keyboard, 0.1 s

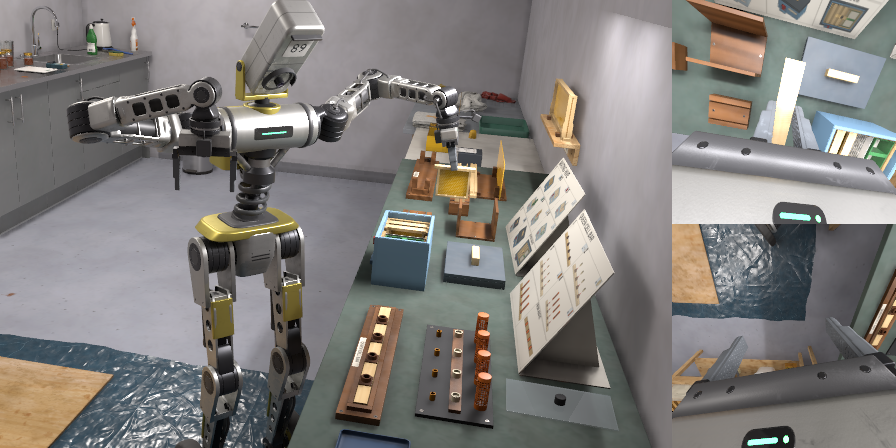R -265 482 1549, 0 100 0, 100 0 8, 110. L 397 551 2127, 24 97 -4, -18 1 -98, 23. Base. Camera 810, 2 34 94, 100 -6 0

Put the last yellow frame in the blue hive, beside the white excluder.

L> a13 s19 x23
